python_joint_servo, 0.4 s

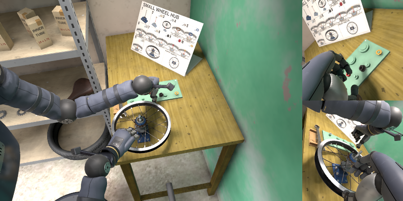R joints 28 11 -68 104 14 -48 20, 404 165 115, 18 29 -94, 50 80 34, 40, tips 15 20 124, 21 75 125, 4 74 126, -12 75 122, -27 77 109. L joints 21 13 -2 87 -24 -89 67, 566 398 88, 7 3 -100, -33 -94 -6, 14, tips 18 -26 107, 17 -67 107, 7 -44 74, -10 -40 66, -21 -39 59. Torso joints 777. Base. Camera 475 -289 897, 6 63 -77, 98 -17 -6
right.servo_j([0.483, 0.199, -1.192, 1.818, 0.240, -0.838, 0.346])
right.gripper.move(0.040)
right.move_thumb(0.015, 0.020, 0.124)
right.move_index(0.021, 0.075, 0.125)
right.move_middle(0.004, 0.074, 0.126)
right.move_ring(-0.012, 0.075, 0.122)
right.move_little(-0.027, 0.077, 0.109)
left.servo_j([0.358, 0.224, -0.029, 1.516, -0.413, -1.559, 1.175])
left.gripper.move(0.014)
left.move_thumb(0.018, -0.026, 0.107)
left.move_index(0.017, -0.067, 0.107)
left.move_middle(0.007, -0.044, 0.074)
left.move_ring(-0.010, -0.040, 0.066)
left.move_little(-0.021, -0.039, 0.059)
torso.move(0.777)
base.move(0.000, 0.000, 0.000)

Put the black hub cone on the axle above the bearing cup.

right.servo_j([0.484, 0.199, -1.191, 1.820, 0.240, -0.840, 0.347])
right.move_thumb(0.015, 0.019, 0.124)
right.move_middle(0.004, 0.074, 0.125)
right.move_ring(-0.012, 0.074, 0.121)
left.servo_j([0.508, 0.204, -0.003, 1.232, -0.479, -1.559, 1.412])
left.move_thumb(0.017, -0.026, 0.106)
left.move_index(0.017, -0.068, 0.108)
left.move_ring(-0.010, -0.041, 0.065)
